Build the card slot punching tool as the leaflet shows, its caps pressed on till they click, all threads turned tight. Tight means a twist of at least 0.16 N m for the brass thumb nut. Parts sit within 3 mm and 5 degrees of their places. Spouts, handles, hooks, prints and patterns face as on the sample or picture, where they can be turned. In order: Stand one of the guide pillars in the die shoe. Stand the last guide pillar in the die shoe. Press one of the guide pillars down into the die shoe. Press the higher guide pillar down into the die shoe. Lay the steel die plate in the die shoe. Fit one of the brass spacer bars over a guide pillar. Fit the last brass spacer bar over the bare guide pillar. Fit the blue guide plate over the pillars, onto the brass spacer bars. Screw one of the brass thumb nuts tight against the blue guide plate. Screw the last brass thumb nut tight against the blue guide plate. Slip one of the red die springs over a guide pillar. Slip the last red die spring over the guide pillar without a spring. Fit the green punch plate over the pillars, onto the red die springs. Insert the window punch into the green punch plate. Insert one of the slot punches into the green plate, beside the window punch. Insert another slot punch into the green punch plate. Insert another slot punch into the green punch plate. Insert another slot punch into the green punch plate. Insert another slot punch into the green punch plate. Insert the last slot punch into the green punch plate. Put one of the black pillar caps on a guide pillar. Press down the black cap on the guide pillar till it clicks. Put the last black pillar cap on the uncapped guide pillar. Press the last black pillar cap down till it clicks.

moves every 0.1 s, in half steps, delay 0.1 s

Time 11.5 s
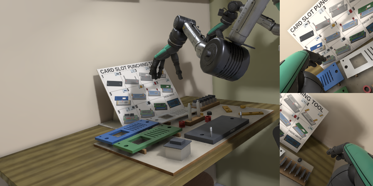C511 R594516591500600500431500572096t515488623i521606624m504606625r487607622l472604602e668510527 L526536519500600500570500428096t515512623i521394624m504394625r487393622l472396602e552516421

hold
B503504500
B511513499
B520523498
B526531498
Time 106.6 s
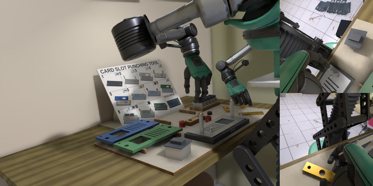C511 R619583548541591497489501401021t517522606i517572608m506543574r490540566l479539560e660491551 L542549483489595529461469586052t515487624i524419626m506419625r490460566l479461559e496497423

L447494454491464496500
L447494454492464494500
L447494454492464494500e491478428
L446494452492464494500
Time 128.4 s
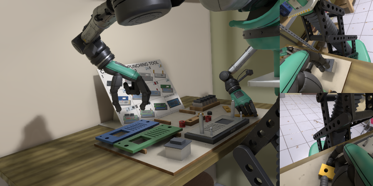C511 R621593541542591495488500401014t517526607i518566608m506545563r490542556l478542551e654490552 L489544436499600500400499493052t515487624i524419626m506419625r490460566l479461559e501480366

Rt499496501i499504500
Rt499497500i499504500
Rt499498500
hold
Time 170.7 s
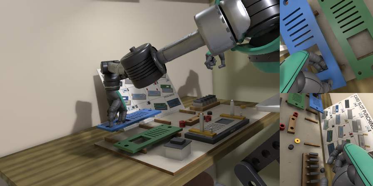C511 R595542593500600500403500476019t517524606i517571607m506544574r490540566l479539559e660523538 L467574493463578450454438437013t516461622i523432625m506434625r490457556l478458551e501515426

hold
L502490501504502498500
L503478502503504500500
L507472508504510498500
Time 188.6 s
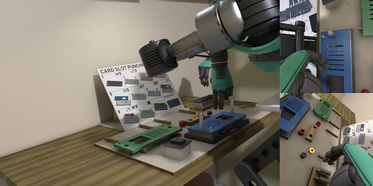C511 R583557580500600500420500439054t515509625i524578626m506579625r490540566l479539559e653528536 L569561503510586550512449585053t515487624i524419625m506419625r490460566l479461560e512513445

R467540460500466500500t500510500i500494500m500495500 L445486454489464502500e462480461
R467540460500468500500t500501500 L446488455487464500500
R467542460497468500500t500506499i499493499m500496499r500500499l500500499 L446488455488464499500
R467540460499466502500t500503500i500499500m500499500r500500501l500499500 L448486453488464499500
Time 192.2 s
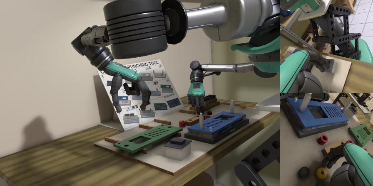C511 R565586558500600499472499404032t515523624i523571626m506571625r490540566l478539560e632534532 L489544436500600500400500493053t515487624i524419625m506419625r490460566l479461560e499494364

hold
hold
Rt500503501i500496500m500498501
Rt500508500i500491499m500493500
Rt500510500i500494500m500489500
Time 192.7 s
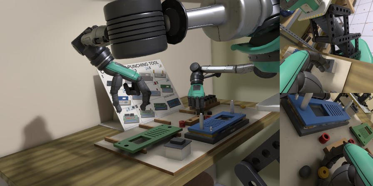C511 R565588558500600500472500404029t515524625i524568626m506570625r490540566l478539560e631534531 L489544436500600500400500493053t515487624i524419625m506419625r490460566l479461560e499494364

Rt500506500i500495500m500495500
Rt500501500i500499500m500500499
Rt500506498i500497499m500499498r500500499l501500499
Rt501511496i499496498m500496498r500500497l501500497
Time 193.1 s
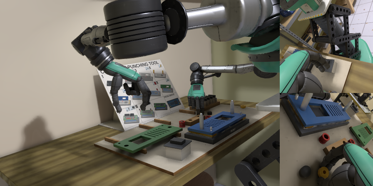C511 R565588558500600500472500404021t515528625i524564626m506565625r490540566l478539560e631534531 L489544436500600500400500493053t515487624i524419625m506419625r490460566l479461560e499494364

Rt501509497
Ri499495499m500495499r500500497l501500497
Rr500500497l501501497
Rt501508498
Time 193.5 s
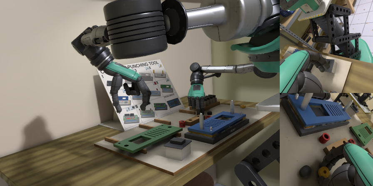C511 R565588558500600500472500404019t515530624i524564625m506564625r490540562l479539556e631534531 L489544436500600500400500493053t515487624i524419625m506419625r490460566l479461560e499494364

Rr500500497l500500498
Rr500500497l500500498
R500496500
R501482498
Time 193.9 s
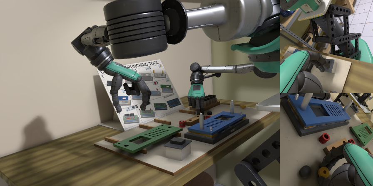C511 R565587558500600500472500404019t515530624i524563625m506564625r490540559l479540553e631534531 L489544436500600500400500493053t515487624i524419625m506419625r490460566l479461560e499494364

R502464497500496500500r500501498l500501499
R507450490500484500500
R512442484500472500500e514480518
R517452478500466500500r499501499l500501499e518474523
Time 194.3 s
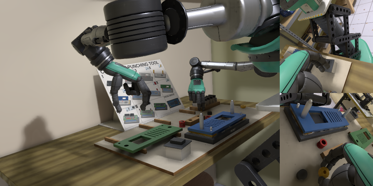C511 R566580557500600500479500402019t515530624i524563625m506564625r490541557l479541552e633533532 L489544436500600500400500493053t515487624i524419625m506419625r490460566l479461560e499494364

R520464477498464499500t501510497m500495498e514474521
R520474477498462499500t501511497i499495498m500494498r500502499l500501499e510476517
R517480478497462500500t501512497i499494498e508476516
R517484478498464499500t501510498r500502499e506478515
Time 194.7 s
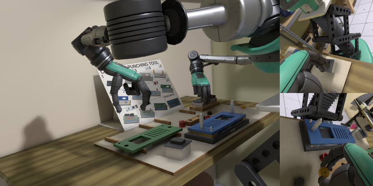C511 R570572552500600500506500400018t515530624i523563625m507564625r490542556l478542551e636528537 L490544436500600500400500493053t515487624i524419625m506419625r490460566l479461560e499494364

R517486478500464500500t501509498i500496499m499495498e506478512
R517486478500462500500t501508498e506478512
R517486478498462499500t501509498e506478512
R518488476498464499500i499496499e506476515 L501500498
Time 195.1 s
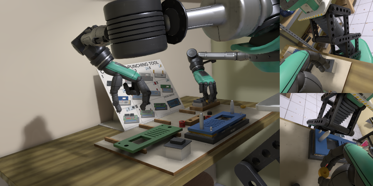C511 R573569548500600500533500406019t515530624i524563625m506564625r490543556l478542551e638523539 L489544436500600500400500493053t515487624i524419625m506419625r490460566l479461560e499494364

R517486478500464500500e508470516
R517486478500464500500t501511497e506466515
R520488477498464499500t501512496i499494498m500495498e505468514
R520486477498464499500t501513496m500494498e503468512
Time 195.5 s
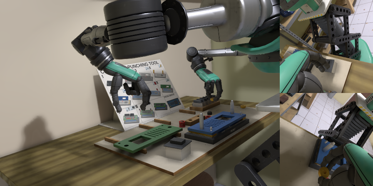C511 R577567543500600501557501418019t515530624i524563625m506564625r490543556l478542551e639517543 L490544436500600500400500493053t515487624i524419625m506419625r490460566l479461560e499494364

R517486478500462500500t501512497e502470511
R517486478500462500500e502468511
R518488476498464499500e503470510
R517488478498464499500e501472508
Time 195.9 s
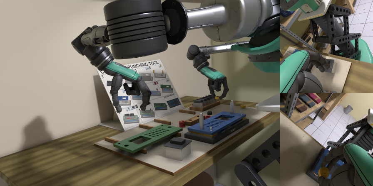C511 R581564538500600501578500437018t515530624i524563625m506564625r490543556l478542551e640510545 L490544436500600500400500493053t515487624i524419625m506419625r490460566l479461560e499494364

R518486479500464500500e500472507
R518486479500464500500e502472507
R517486478500464500500e501472506
R517488478500464500500e496474505
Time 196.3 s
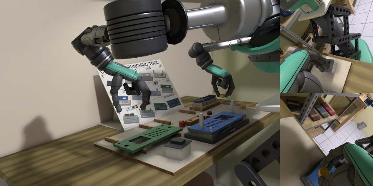C511 R585561533500600501592501460018t515530624i524563625m506564625r490543556l478542551e641504547 L490544436500600500400500493053t515487624i524419625m506419625r490460566l479461560e499494364

R517486478500462500500e499474504
R518486476500462497500e499474504
R518486476500464497500e499474504
R517488478500464500500e498470503
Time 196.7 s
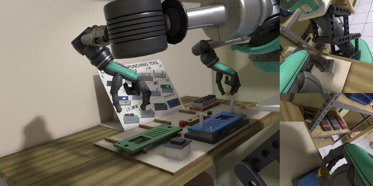C511 R588559528500600501599500487018t515530624i524563625m506564625r490543556l478542551e641499548 L490544436500600500400500493053t515487624i524419625m506419625r490460566l479461560e499494364

R517486478500464500500e498466503
R517486478500464500500e498466503
R517490478500464500500e496468502
R517494478500464500500e494468501
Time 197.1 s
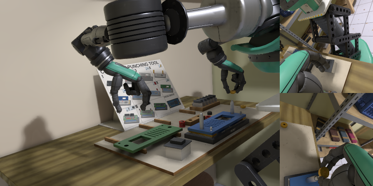C511 R592556523499600501599501514018t515530624i524563625m506564625r490543556l478542551e640492548 L490544436500600500400500493053t515487624i524419625m506419625r490460566l479461560e499494364

R517498478500464500500e493468500
R518510476498462499500e488474499
R517524478498464499500e484478498
R512554484500474500500t501511497i499495499e474486498
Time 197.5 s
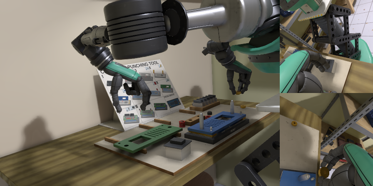C511 R596558518499600501591500540018t515530624i524563625m506564625r490543556l478542551e639485548 L490544436500600500400500493053t515487624i524419625m506419625r490460566l479461560e499495364

R509576492500486500500t501512497e471506498
R505568496e474518498
R501546498i499494498e486520499
R500522500
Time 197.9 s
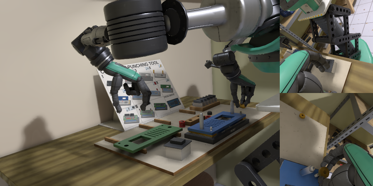C511 R597571517499600501587500549018t515530624i524563625m506564625r490543556l478542551e633486548 L490544436500600500400500493053t515487624i524419625m506419625r490460566l479461560e499494364

Rt501508498i499496499m500496498
hold
hold
Rt500508498
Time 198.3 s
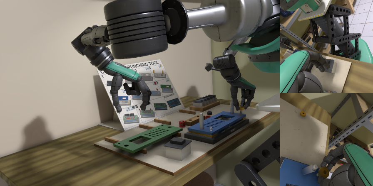C511 R597573517499600501587500549019t515530624i523563625m506564625r490543555l478542551e632488548 L490544436500600500400500493053t515487624i524419625m506419625r490460566l479461560e499494364

hold
R499498502
hold
hold
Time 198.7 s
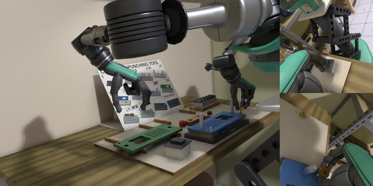C511 R597573517499600501587500549019t515530624i523563625m506564625r490543555l478542551e633487548 L490544436500600500400500493053t515487624i524419625m506419625r490460566l479461560e499494364

R502500501
hold
hold
R500500500502500501500
R498500499503500502500
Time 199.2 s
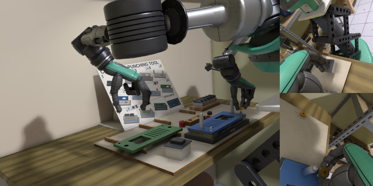C511 R597573517499600501587500549019t515530624i523563625m506564625r490543556l478542551e633487548 L490544436500600500400500493053t515487624i524419625m506419625r490460566l479461560e499494364

R500504497
R501508498503500500500
R502510501
R500512500500500500500
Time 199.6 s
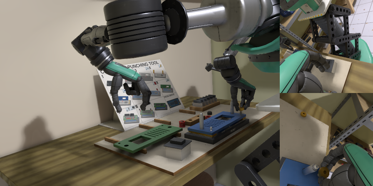C511 R597574517498600503587500549019t515530624i523563625m506564625r490543555l478542551e632488548 L490544436500600500400500493053t515487624i524419625m506419625r490460566l479461560e499494364

R500512500
R500512500
R500510500
R500510500
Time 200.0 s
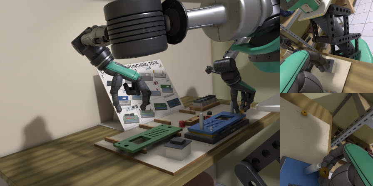C511 R597576517498600503587500549019t515530624i523563625m506564625r490543555l478542551e631489548 L490544436500600500400500493053t515487624i524419625m506419625r490460566l479461560e499494364

hold
R500500500t501511497i500495498m500495499
hold
hold
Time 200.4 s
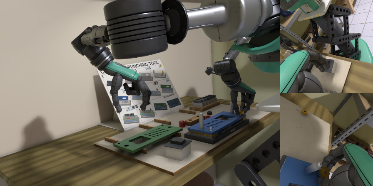C511 R597577517498600503587500549018t514530624i524562625m506564625r490543555l478542551e631490548 L490544436500600500400500493053t515487624i524419625m506419625r490460566l479461560e499494364

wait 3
R502500501t501509498i499496499
Rt500504499i500498499m500498499
Rt500499500i500501500m500501500
hold
Rt500499500i500502500m500502500
Rt500498500i500503500m500503500
Ri500502500
hold
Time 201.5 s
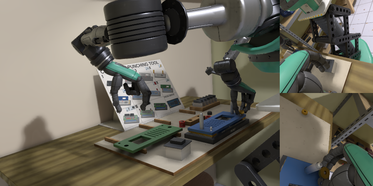C511 R597577517498600503587500549023t514527624i524565625m506566625r490543555l478542551e631490548 L490544436500600500400500493053t515487624i524419625m506419625r490460566l479461560e499494364

Ri500501500r500499502l500499501
R496500495498500499500r500496504l501497503
R492500487496502499500i500502501r500499505l500499504
R496500472496502499500r500499503l500499503
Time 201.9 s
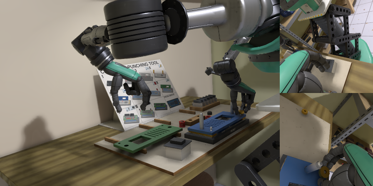C511 R596577516499600502587500548026t514526624i524567625m506568625r490541558l478540553e631490548 L490544436500600500400500493053t515487624i524419625m506419625r490460566l479461560e499494364

R504500461t501500500r500500502l500500502
R524500478i499496499r500500502l500500502
R540500513i498493498r500500502l501500502
R523500532i499496499r500500502
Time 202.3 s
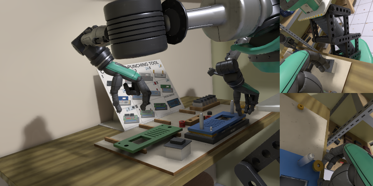C511 R599577512499600501588500548027t515526624i524569626m506568625r490541562l478540556e629491547 L489544436500600500400500493053t515487624i524419625m506419625r490460566l479461560e499494364

R489500534i500499500r500500502l500500502
R477500538i500501500r500500502l500500502
R482500544i500501500r500500502
R478500526t506505499
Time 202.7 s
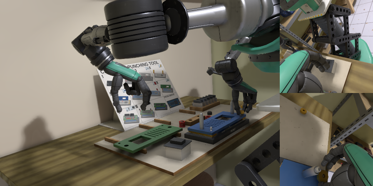C511 R598577519499600500588501548032t511520625i523567625m506568625r490541564l478540558e634490548 L490544436500600500400500493053t515487624i524419625m506419625r490460566l479461560e499494364

R465500494t504507499
R477500470
R506498462t499500500r500499501l501500501
R519498454m500497499
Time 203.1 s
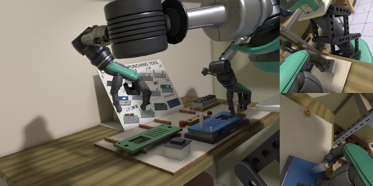C511 R594578518499600501588500548028t516527624i523568625m506572626r490541565l478540559e630490547 L490544436500600500400500493053t515487624i524419625m506419625r490460566l479461560e499494364

R516500452m500495499e482506497
R527500478e504498501
R540500513i499493499
R523498532
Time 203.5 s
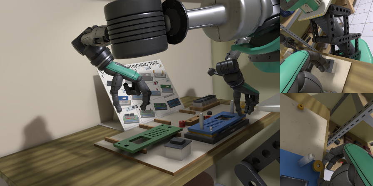C511 R599578512499600501588500548027t515526624i524569625m506567625r490540566l479539560e629491547 L489544436500600500400500493053t515487624i524419625m506419625r490460566l479461560e499494364

R490500533i500499500m500501500
R478500536i500501500
R483500542t504502500
R476500525t506506500
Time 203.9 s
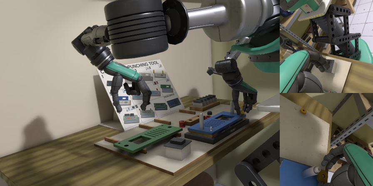C511 R599577519499600500588501548033t511520625i523567625m506568625r490540566l479539560e634490548 L490544436500600500400500493053t515487624i524419625m506419625r490460566l479461560e499494364

R464500495t505508499
R478500473t502504500
R505498464t499500500
R519498454m500497499
